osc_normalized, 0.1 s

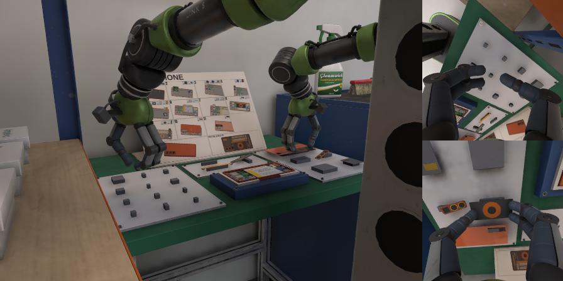R 367 -196 52, 0 1 -100, 0 100 1, 55, tips 0 -36 145, 12 36 147, -12 36 146. L 296 300 85, 0 0 -100, 87 49 0, 22, tips 0 20 130, 12 -19 131, -12 -19 131. Base. Camera -282 428 271, 87 -44 -23, -46 -89 -2

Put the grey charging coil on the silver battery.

[0.000, 0.000, 0.000, 0.000, 0.000, 0.000, 0.36, 0.000, 0.000, 0.000, 0.000, 0.000, 0.000, 0.000, 0.000, 0.000, 0.000, 0.000, 0.000, 0.000, 0.000, 0.000, 0.64, 0.000, 0.000, 0.000, 0.000, 0.000, 0.000, 0.000, 0.000, 0.000, 0.000, 0.000, 0.000]
